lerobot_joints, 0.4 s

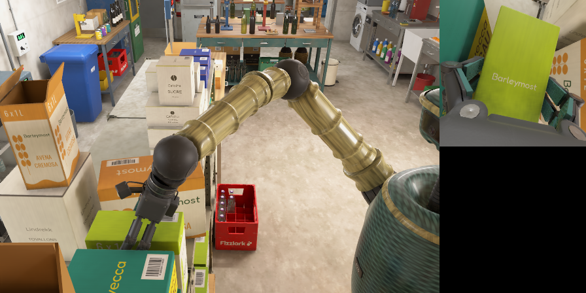R joints 139 7 63 79 -62 -73 63, 798 149 1460, 44 0 -90, 1 -100 1, 104. Torso joints 751. Camera 595 708 2039, 3 -85 -53, -100 -3 0
{"j1.pos": 138.5, "j2.pos": 6.5, "j3.pos": 63.3, "j4.pos": 79.3, "j5.pos": -62.3, "j6.pos": -72.9, "j7.pos": 62.6, "grip.pos": 93, "t1.pos": 751.0}

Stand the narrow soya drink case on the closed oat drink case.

{"j1.pos": 138.6, "j2.pos": 6.4, "j3.pos": 63.4, "j4.pos": 79.1, "j5.pos": -62.2, "j6.pos": -73.0, "j7.pos": 62.5, "grip.pos": 70, "t1.pos": 751.1}
